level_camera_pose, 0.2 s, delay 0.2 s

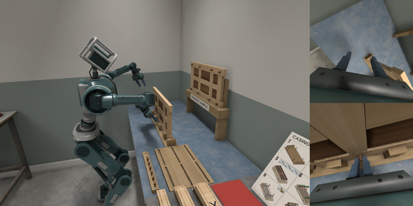R -10 636 1378, 63 77 13, 21 -1 -98, 11. L -137 398 1690, 37 91 19, 80 -21 -56, 59. Base. Camera 692, -1 33 94, 100 3 0
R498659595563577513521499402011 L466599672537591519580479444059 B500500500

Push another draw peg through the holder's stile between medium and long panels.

R499659595563576513521499402000
